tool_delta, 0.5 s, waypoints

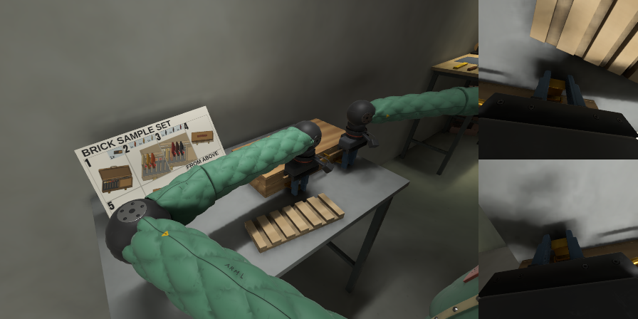R 398 552 758, 0 100 -1, -84 0 -54, 30. L 179 552 617, 0 100 0, -84 -1 -54, 30. Camera 577, -3 56 83, 100 5 0

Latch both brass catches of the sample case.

R490500470500499500497 L491500471500500500497
